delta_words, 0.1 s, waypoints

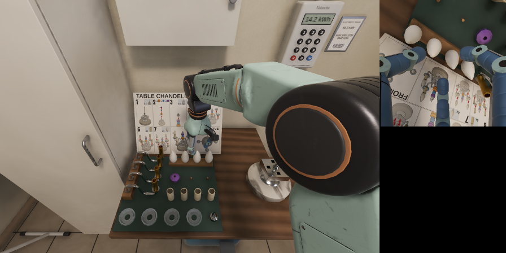R 29 468 424, 1 100 -1, -100 1 -7, 51, tips 0 -33 147, 29 17 147, -29 17 147. Base. Head 0 41. Camera 636, 0 66 75, 100 0 0

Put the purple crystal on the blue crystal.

R left 20 down 10 near 5 cw 1 open 1t500500500i500500500m500500500 B501499500 E499500
